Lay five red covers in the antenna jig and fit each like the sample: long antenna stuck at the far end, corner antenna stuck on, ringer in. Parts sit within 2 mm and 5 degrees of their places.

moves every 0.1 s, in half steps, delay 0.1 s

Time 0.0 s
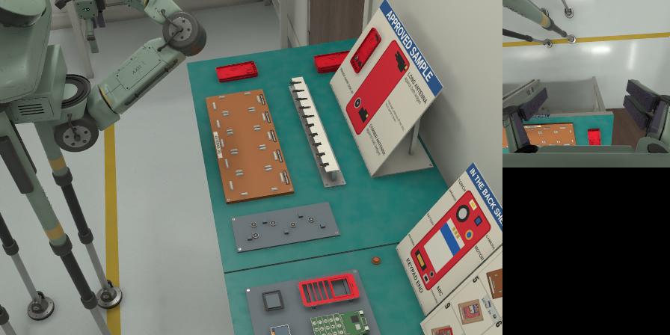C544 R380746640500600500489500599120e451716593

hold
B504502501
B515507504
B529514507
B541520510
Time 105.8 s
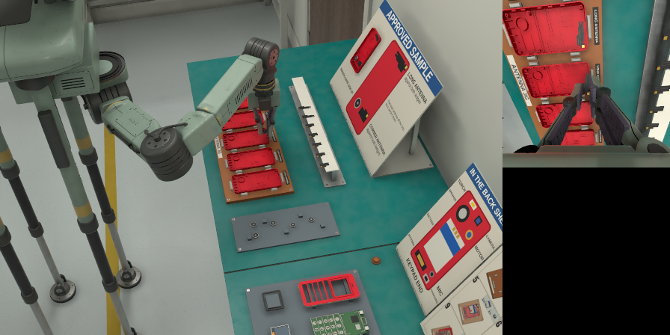C544 R497786581500600502599500511012e443740509

R499512497497494501500
hold
hold
hold
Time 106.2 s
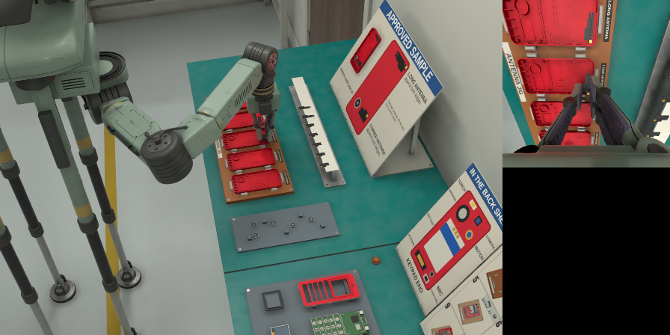C544 R497788580499600500598501518012e443741509

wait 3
R499504502501500498500
R499506502
R502504501
R504502499
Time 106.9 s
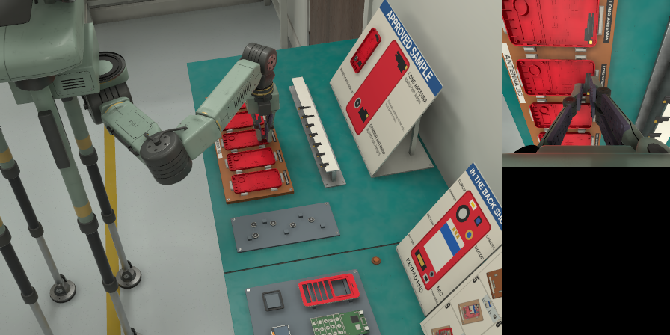C544 R497789580500600500598500518012e443742508

hold
R502500501
hold
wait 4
R500500500500500500510
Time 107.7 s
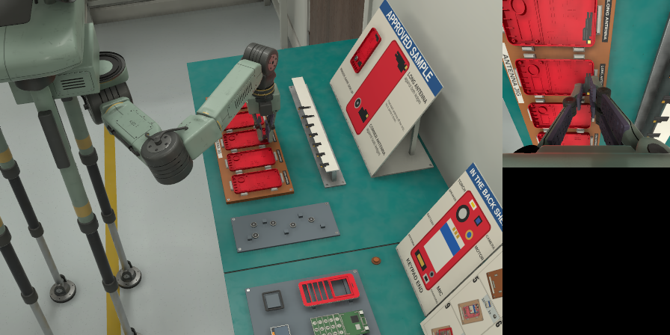C544 R497789580500600500598500518012e444742509

R500500500500500500507
hold
hold
hold
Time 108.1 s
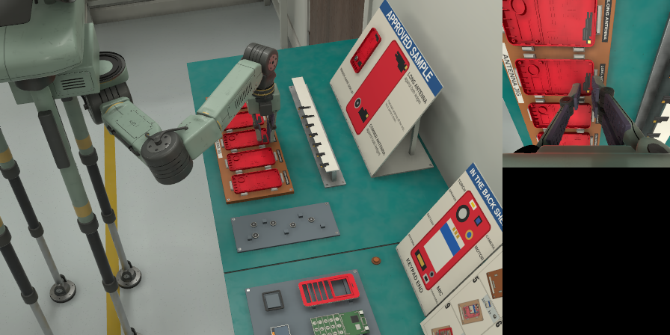C544 R497789580500600500598500518019e444742509

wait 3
R507496505500502494500
R511494510503502486500
R513498511503500484500
R511504510503500484500
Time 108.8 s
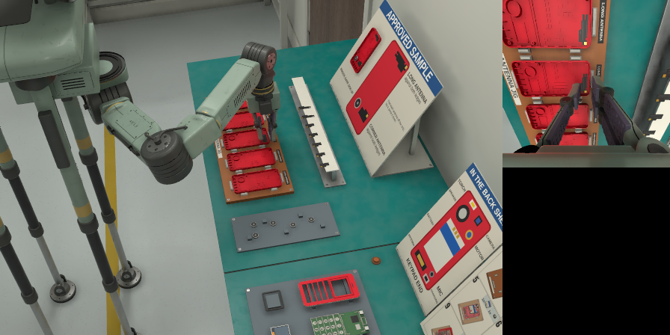C544 R499788581505600501598495517019e443741508

R508508507
R504510501
R500510500
R500508500
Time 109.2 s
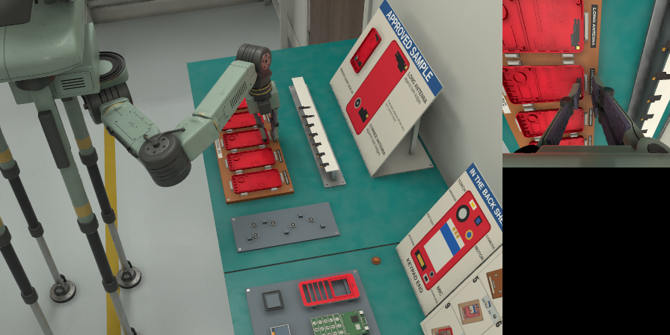C544 R500790583512599502598488517019e442743508

R500504500
hold
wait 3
R500500500
R500494500500502500500
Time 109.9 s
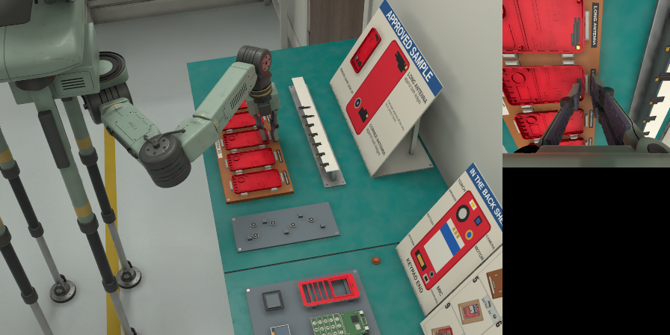C544 R500790582511599502598488517019e442743508

R500484500502508501500
R501476503504514501503
R505476504506524502500
R512476508508532503500
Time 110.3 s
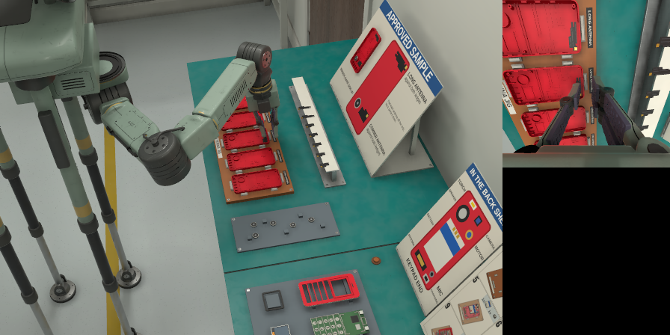C544 R500787583511599503599489510020e442742508

R514478514508536503500
R515482516508538501500
R517486517508536501500
R519488517510536501500
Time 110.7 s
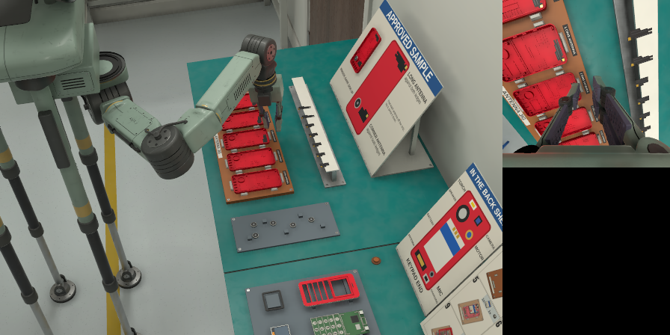C544 R503783586511599506598490483022e444739510

R519490519511536500500
R519490519509536499500
R519490517509538499500
R521492518509536499500
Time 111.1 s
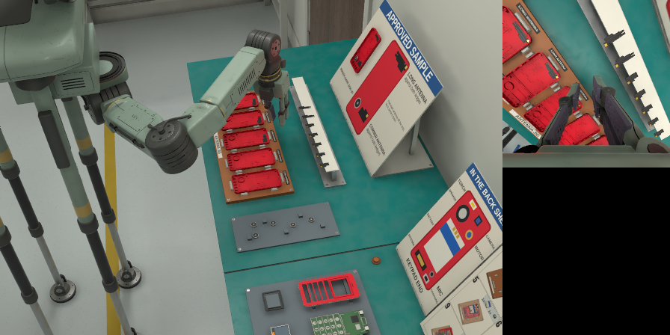C544 R507781589512599509591492460022e447737512

R520494520510536497500
R520494520510536497500
R520494520508536494500
R521494518508536494500
